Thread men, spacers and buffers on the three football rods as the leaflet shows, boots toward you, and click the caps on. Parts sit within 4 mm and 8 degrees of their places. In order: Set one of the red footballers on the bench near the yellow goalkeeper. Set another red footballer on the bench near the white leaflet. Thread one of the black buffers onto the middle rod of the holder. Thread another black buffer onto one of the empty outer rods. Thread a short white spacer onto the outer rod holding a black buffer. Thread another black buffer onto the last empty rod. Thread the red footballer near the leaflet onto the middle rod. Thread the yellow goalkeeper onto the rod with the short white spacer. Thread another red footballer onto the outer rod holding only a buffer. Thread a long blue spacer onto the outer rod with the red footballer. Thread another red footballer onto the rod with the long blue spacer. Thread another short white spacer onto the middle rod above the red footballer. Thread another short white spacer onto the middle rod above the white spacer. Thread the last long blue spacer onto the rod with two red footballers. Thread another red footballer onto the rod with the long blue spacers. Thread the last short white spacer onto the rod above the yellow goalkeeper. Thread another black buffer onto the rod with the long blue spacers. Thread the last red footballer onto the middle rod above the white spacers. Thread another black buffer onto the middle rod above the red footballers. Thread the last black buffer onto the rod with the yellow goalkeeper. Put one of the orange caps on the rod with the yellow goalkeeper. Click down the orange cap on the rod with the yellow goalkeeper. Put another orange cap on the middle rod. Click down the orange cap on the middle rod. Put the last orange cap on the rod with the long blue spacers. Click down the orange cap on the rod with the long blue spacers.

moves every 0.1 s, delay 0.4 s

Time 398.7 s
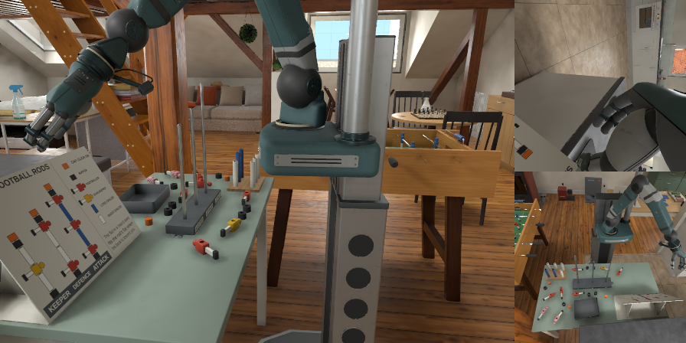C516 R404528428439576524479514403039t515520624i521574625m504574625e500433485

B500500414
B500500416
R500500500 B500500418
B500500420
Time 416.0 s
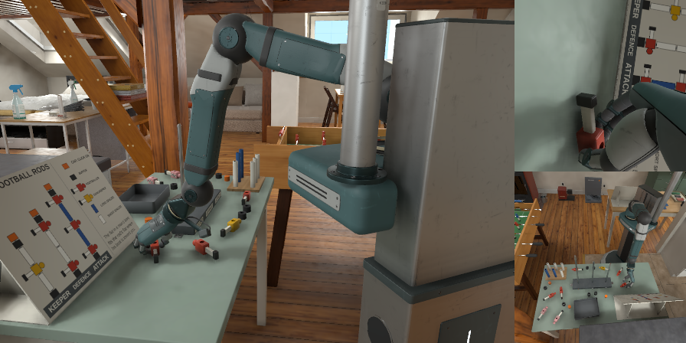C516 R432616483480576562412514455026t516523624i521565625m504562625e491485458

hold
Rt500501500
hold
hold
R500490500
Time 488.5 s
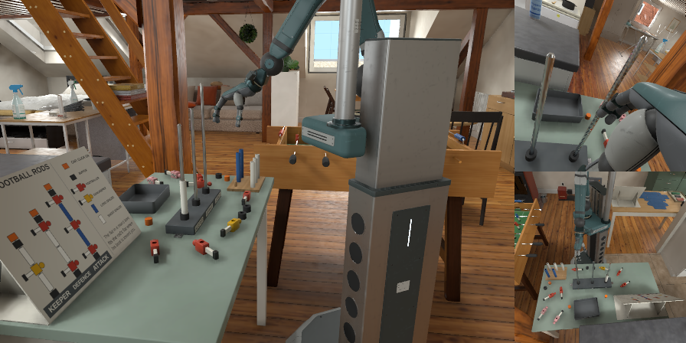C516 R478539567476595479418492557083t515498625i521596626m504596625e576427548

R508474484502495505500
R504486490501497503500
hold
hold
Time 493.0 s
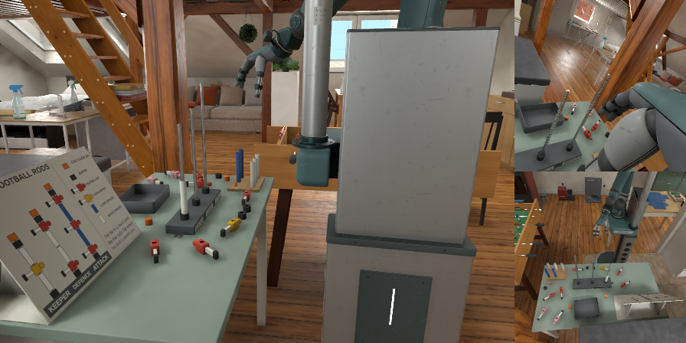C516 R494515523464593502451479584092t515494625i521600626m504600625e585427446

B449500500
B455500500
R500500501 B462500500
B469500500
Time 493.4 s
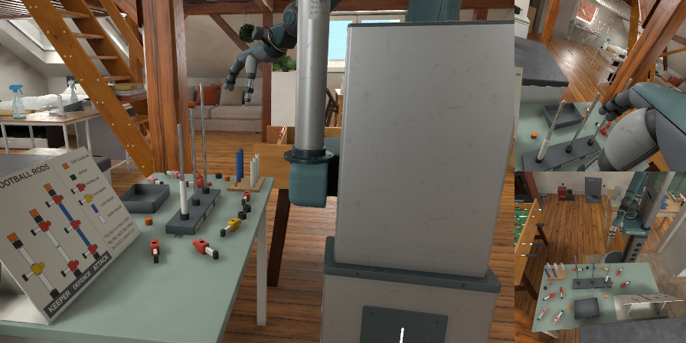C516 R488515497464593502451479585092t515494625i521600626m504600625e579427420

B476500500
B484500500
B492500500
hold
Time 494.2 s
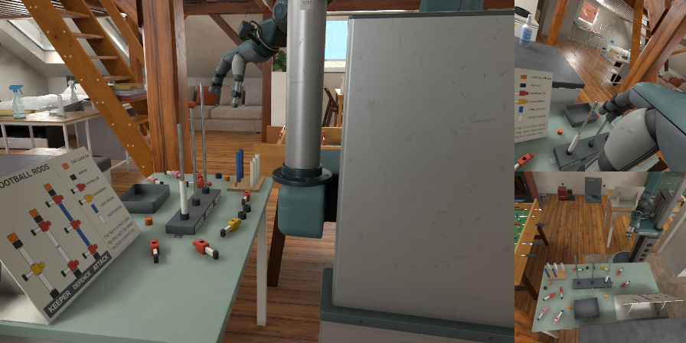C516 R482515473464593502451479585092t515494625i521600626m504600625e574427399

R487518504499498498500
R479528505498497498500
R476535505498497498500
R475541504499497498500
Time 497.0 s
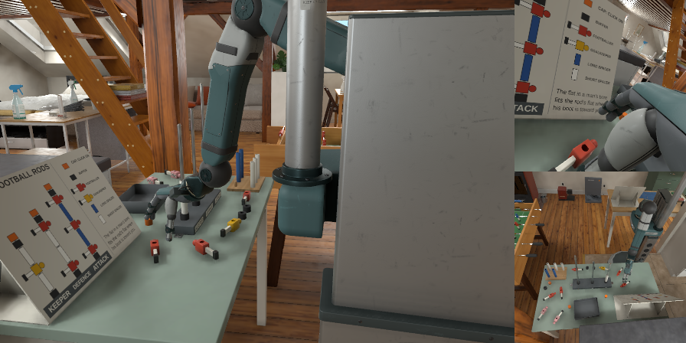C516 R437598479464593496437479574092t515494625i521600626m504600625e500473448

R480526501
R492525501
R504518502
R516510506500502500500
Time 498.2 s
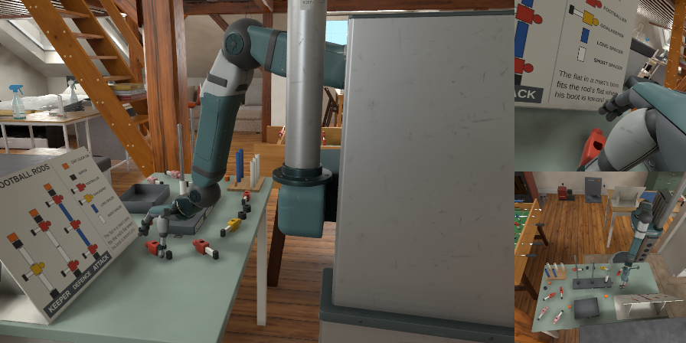C516 R432613486464593497438479576092t515494625i521600626m504600625e497488453

R502480499
R503477496499501501500
R502479498497503503500
R502484501495505504500t500503501i500498501m500498500
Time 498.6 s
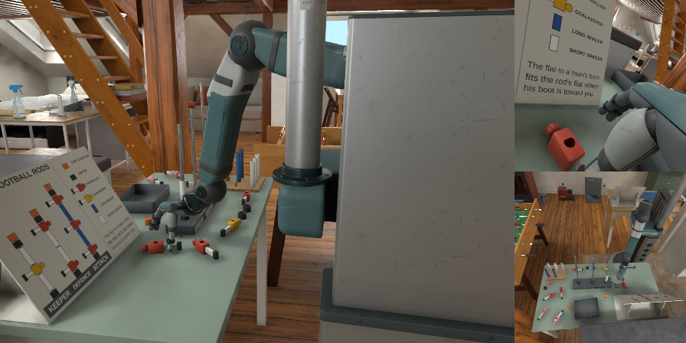C516 R435612495464593498443479579092t515494625i521600626m504600625e499487456

R502488501494507505500t500503500i500496500m500495500
R504491502493508507500t500509500i500491500
R505493504492510508500t500508499i500491499m500490500
R507496505491511509500i500492499m500488500
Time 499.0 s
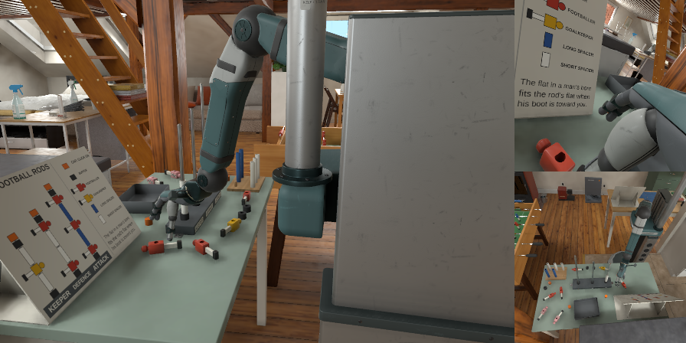C516 R436603494461592497446479581092t515494625i521600626m504600625e502480454

R507498505490512510500t500505499i500490500m500488500
R508501505489513511500t500509500i500489500m500488500
R509503506489513511500t500511500i500490500m500495500
R509505506490511510500t500510500i500496500m500495500
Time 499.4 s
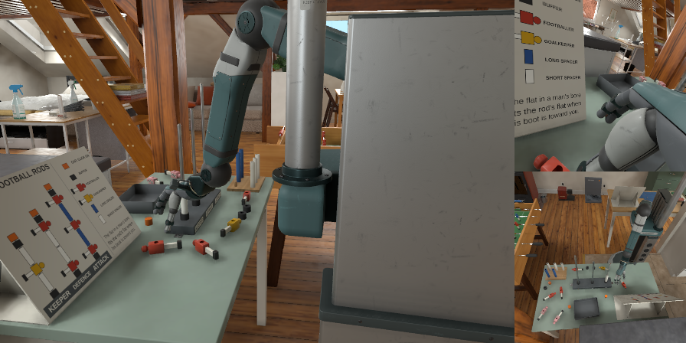C516 R437600495451587493459484589073t515503625i521590626m504592625e503478455

R508505506492510509500t500499500i500498500
R507505505493508507500t500504499i500494499m500494499
R505503504495506505500t500500499i500498500m500499500
R503502502t500508499i500495499m500498499
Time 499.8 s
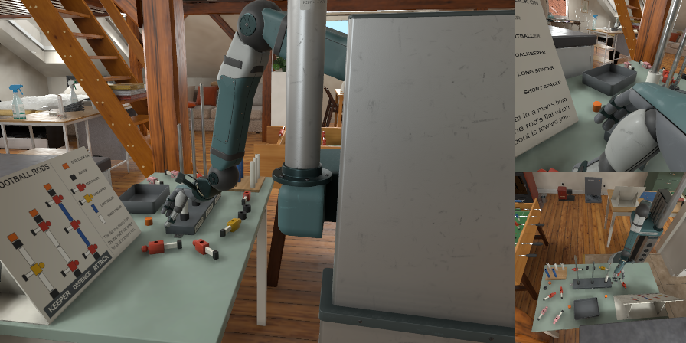C516 R440600497437577491478493597052t515512625i521578626m504580625e504480457

R502501501499501501500t500502500i500502500m500501500
R501500500
hold
R499500498
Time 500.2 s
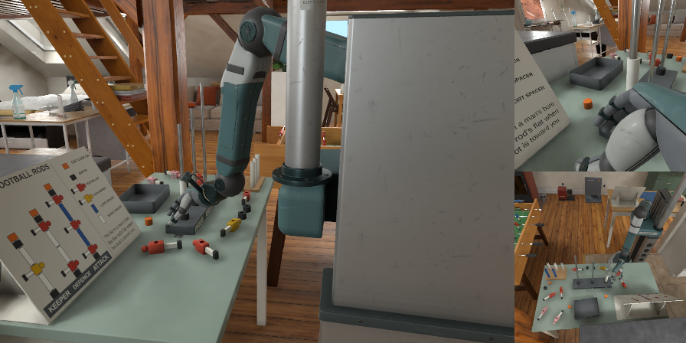C516 R442601499429570492488500599046t515515624i521575625m504576625e504482459

R494500491500498500500
R489502482500496500500
R484507474501494500500
R483514470500493500500
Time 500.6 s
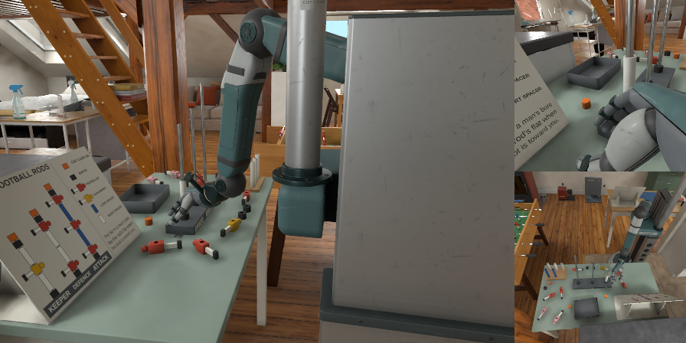C516 R442601499429569492489500599044t515517624i521576625m504577625e504482459

R487521477500495500500
R493527487500497500500t500505500i500496500m500496500
R497526495
R499520498i500496500m500496500
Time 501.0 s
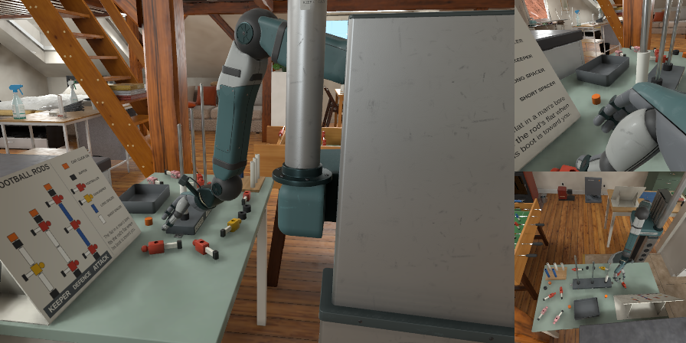C516 R436604489429570487481500598044t515517624i521576625m504577625e499485455

R500510500t500504500i500496500m500496500
R500503500t500503500i500496500m500496500
Rt500503500i500496500m500496500
Rt500503500i500496500m500496500
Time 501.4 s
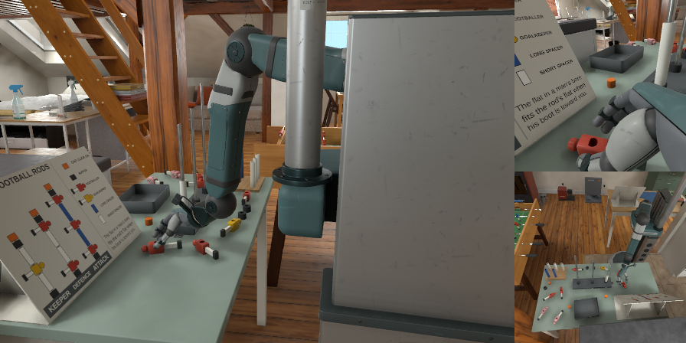C516 R434614486430570485479500598037t515521624i521573625m504574625e496495454

Rt500504500i500496500m500496500
Ri500496500m500496500
Rt500504500i500496500m500496500
Rt500504500i500496500m500496500
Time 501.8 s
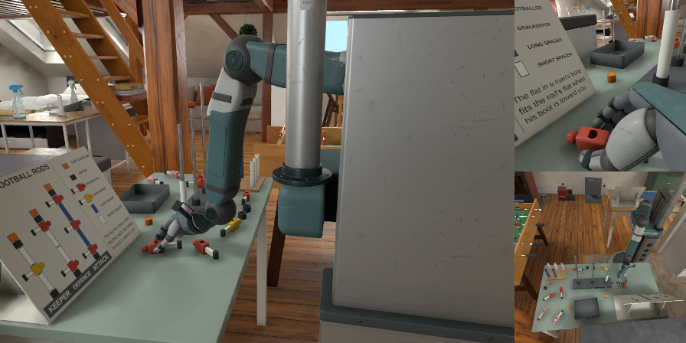C516 R434615485430570485479500598030t515524624i521569625m504569625e496495455

Rt500504500i500496500m500496500
Rt500499500i500501500m500498500
Rt500504499i500498500
Rt500510497i500495498m500499499
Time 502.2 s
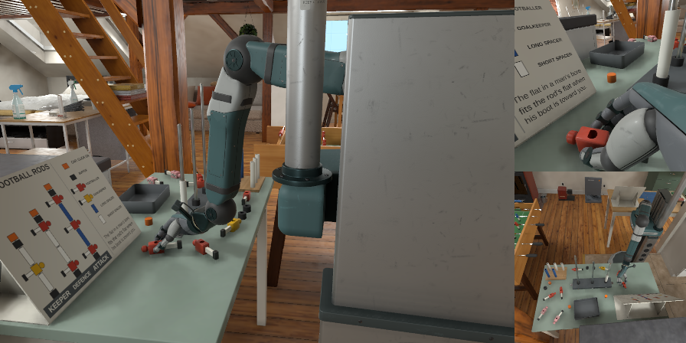C516 R434615485430570485479500598021t516528624i521564625m504564625e496495455

Rt501514496i500492497m500497498
hold
R500498500i500492498m500495499
R501489501t501512497
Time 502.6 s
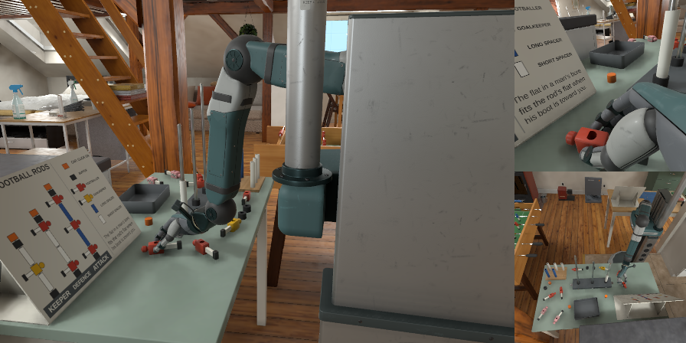C516 R434615485430570485479500598020t516528624i521563625m504563625e496495455

R502477502
R507465506500502500500
R513458511500503500500
R518455516500505500500
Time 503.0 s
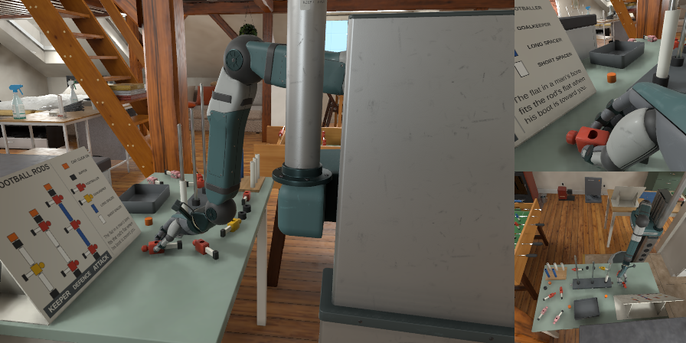C516 R434615485430570485479500598018t515530624i521562625m504563625e496494454

R521455520500506500500
R523456522500506500500
R525457523500506500500
R526458524500507500500
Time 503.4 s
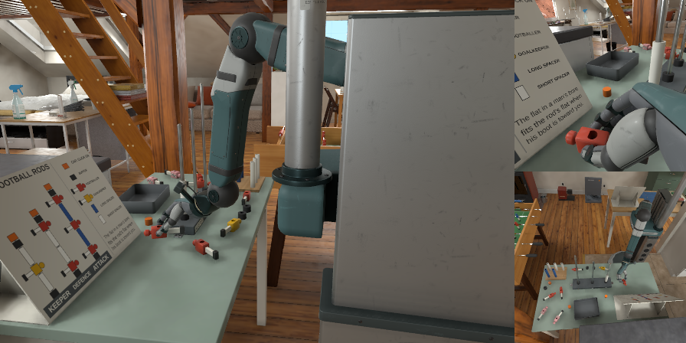C516 R438600489429570487482500598017t515530624i522562625m504563625e502478454

R526459525500507500500
R525459526500507500500
R525459527500507500500
R524459528500507500500
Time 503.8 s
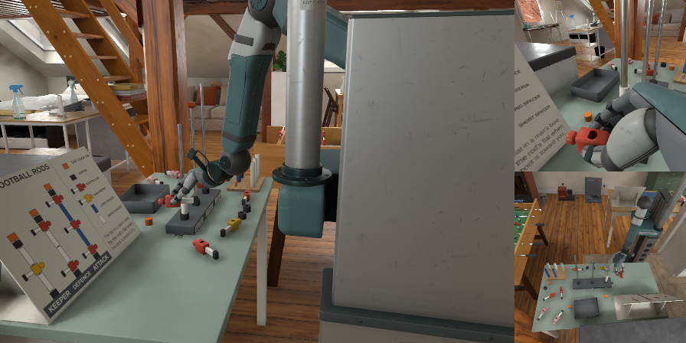C516 R448582498428570494491500600017t515530624i522562625m504563625e514462454

R522459529500507500500
R517458531500506500500
R512457532500506500500
R506457534500505500500
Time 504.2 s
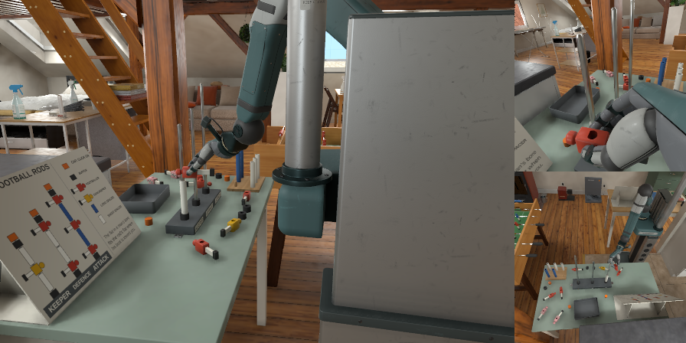C516 R459564509428569501501500600017t515530624i522562625m504563625e526449451

R501457535500504500500
R495458535500503499500
R490460535500502500500
R485462536
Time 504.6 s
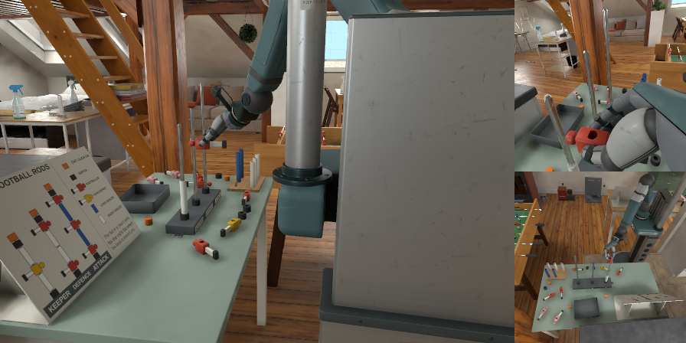C516 R465547522428569507510500599017t515530624i522562625m504563625e535442447

R481465537501501500500
R480471535
R481478531
R485491524
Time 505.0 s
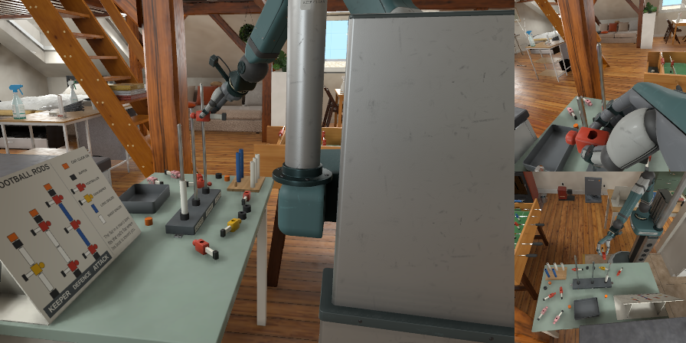C516 R462529537429570510514500599017t515530624i522562625m504563625e538441447

R489503517
R494512510t502512497m500495498
R498515504
R501511501
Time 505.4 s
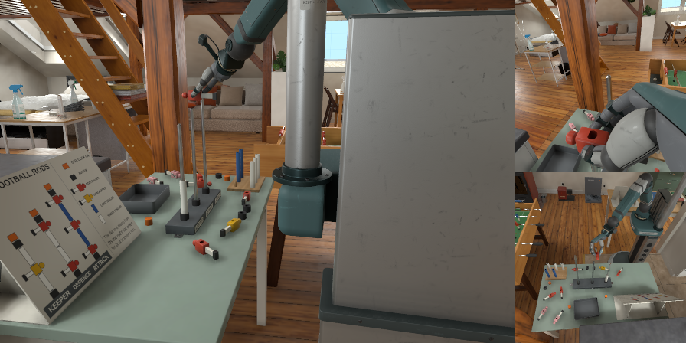C516 R454518551429570511515500599017t515530624i522562625m504563625e534445452

R501504500
hold
hold
hold
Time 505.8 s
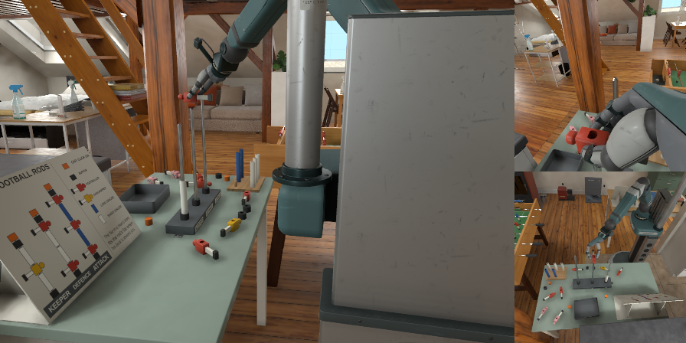C516 R452523554429570511515500599017t516530624i522562625m504562625e532449455

R501502499
R501504499
R500504499
R500504500
R500505500
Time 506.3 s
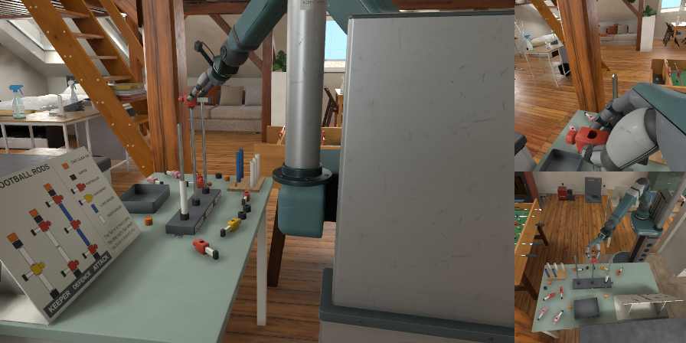C516 R452524554429570511515499599017t516530624i522562625m504562625e532449455

R500505500
R500504500
R500504500
R501505500
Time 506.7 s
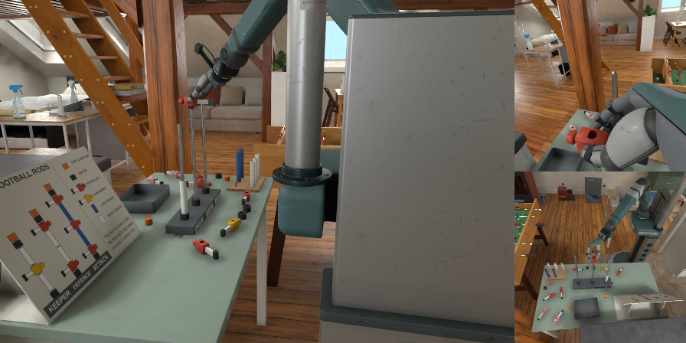C516 R452526554429570511515499599017t516530624i522562625m504562625e532450456

R501505500
R500505500
R500504500
hold
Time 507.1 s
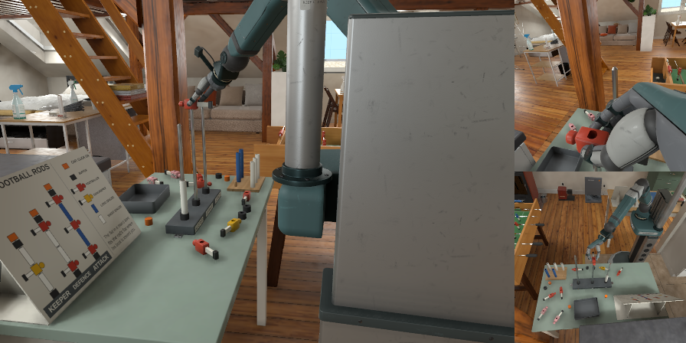C516 R452528554429570511515499599017t516530624i522562625m504562625e531450457

hold
hold
R500510499
R500522499
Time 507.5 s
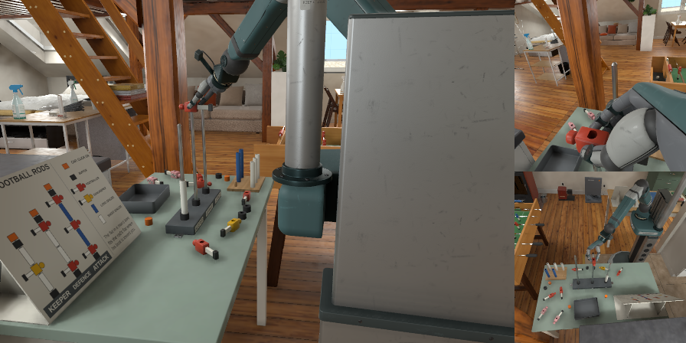C516 R452530554429570511515499599017t516530624i522562625m504562625e531451457

R500535500
R500543500t500512497i499492498m501495498
R501550500
R501553500
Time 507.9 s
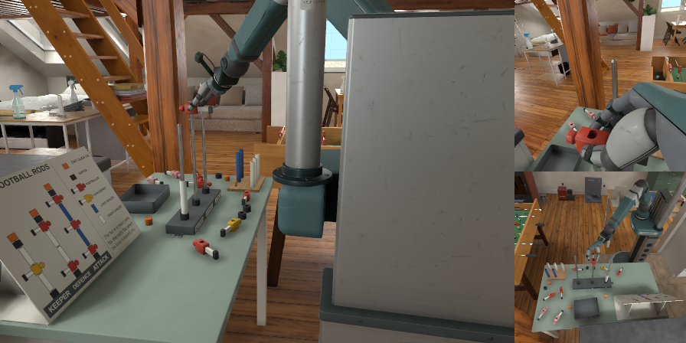C516 R452534554429570511515499599017t516530624i522562625m504562625e530453458

R500554500
R500554499
R501554499
R501555500
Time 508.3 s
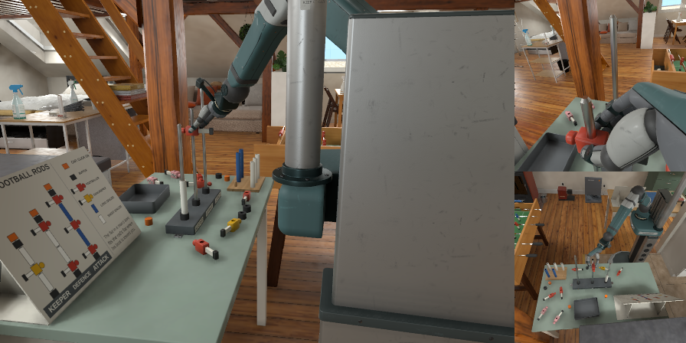C516 R452554554429570511515499599017t516530624i521562625m505562625e526462465

R501555500
R500553500
R500548500
R501541500
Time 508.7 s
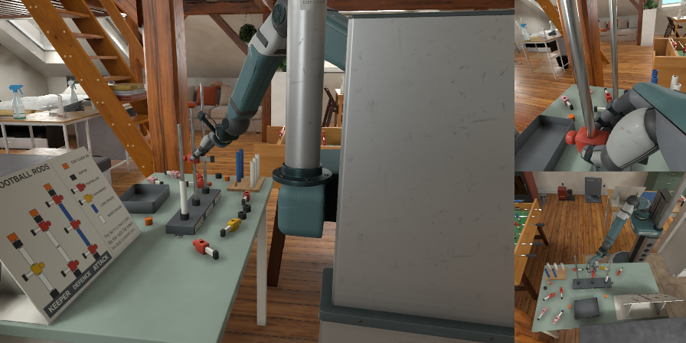C516 R452577554429570511515500599017t516530624i521562625m505562625e521477472

R501530499
R501520500
R501510500
Rt500509498i499494498m500496498
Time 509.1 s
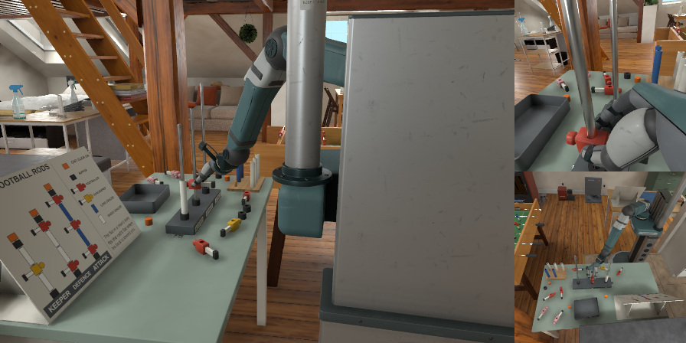C516 R452597554429570511515500599017t516530624i521562625m505562625e518493476

R500500499t500503499i500498499m500499499
Rt500499500i500501500m500501500
Rt500497500i500503500m500503500
Rt500495500i500505500m500505500
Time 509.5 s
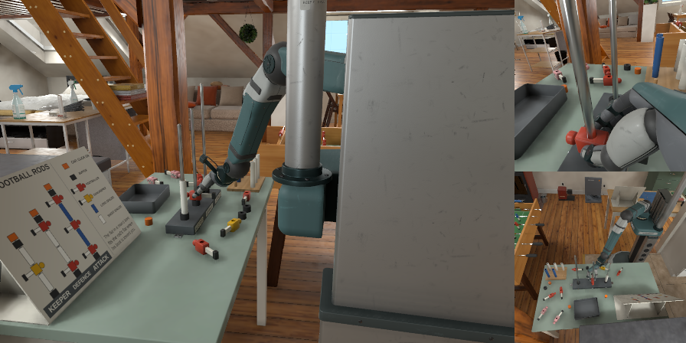C516 R452603554429569511515499599017t516530624i521562626m505563625e517498477

Rt500491500i500510500m500509500
Rt500494500i500508500m500507500
Ri500505500
Ri500501500
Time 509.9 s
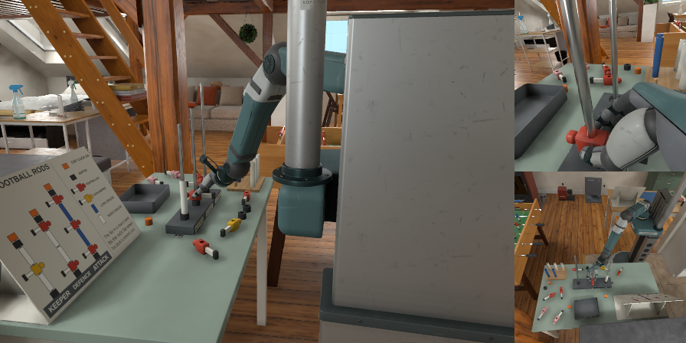C516 R452603553429570511515500599023t516527624i521565626m505566625e517498477

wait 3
R510497499500501500500
R519495498500502500500
R521493497501501498500
R518493498503498495500
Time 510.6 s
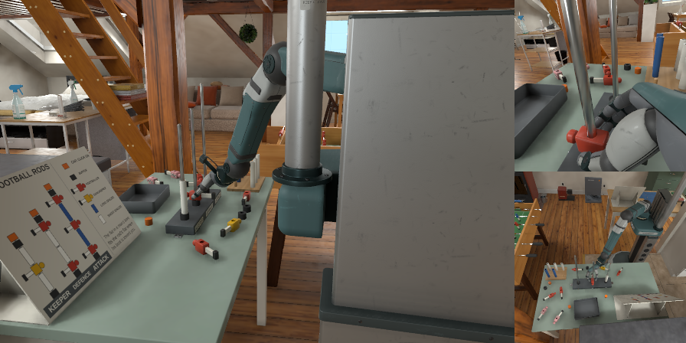C516 R452603553429570511515500599037t516521624i521573626m505573625e517498477

R515492499505496493500
R515491499506496492500t500498500i500502500m500502500
R514489499506495492500
R512489498505495492500t500496500i500504500m500504500
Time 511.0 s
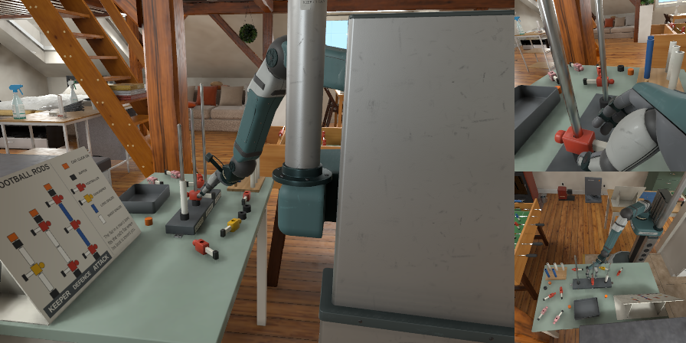C516 R459601553430571513516498599037t516521624i521573626m505573625e520492477

R510490497505495492500
R509492495505494492500t500495500i500504500m500504500
R508493491505493491500
R507494488505493490500t500495500i500504500m500505500
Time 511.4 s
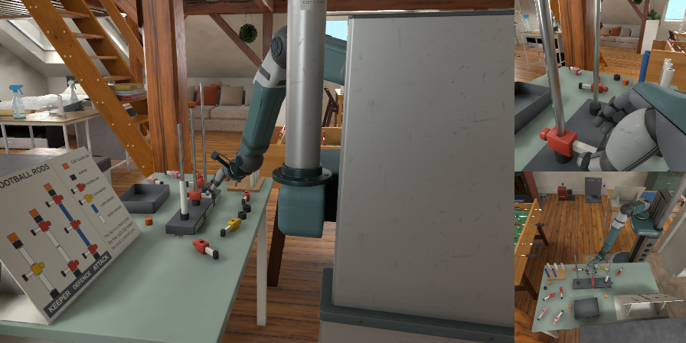C516 R465597552438577514509488599040t515520624i521574626m505574625e522486477

R507496484505491489500t500495500i500504500m500505500
R506497480506490489500t500495500i500505500m500505500
R505499477506489488500t500494500i500506500m500506500
R504500475506488488500i500505500
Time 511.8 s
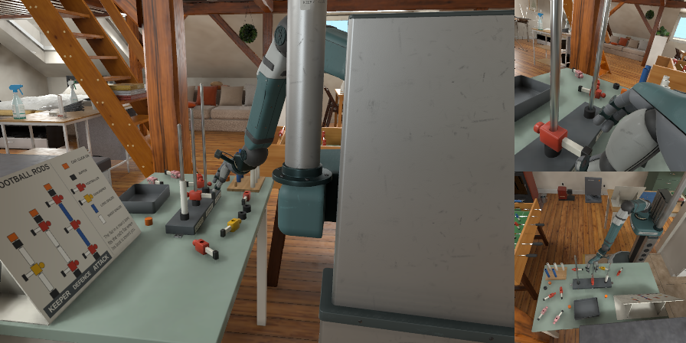C516 R469594549447584515498481598048t515515624i521579626m504578625e524481475

R503502474506488488500t500493500i500507500m500507500
R502503473506488488500
R501504473505487488500t500492500i500508500m500508500
R500505473505487488500
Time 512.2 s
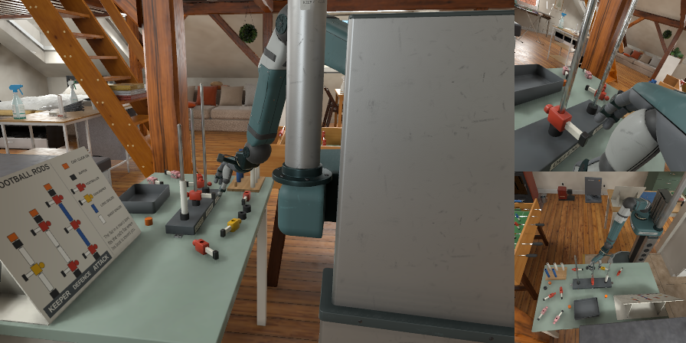C516 R472594541460590515480475595061t515509624i521585626m504585625e524475473

R500505474505488489500t500492500i500507500m500507500
R500505476505489491500t500494500i500506500m500506500
R500504481504491493500t500495500m500505500
R500503486502494495500
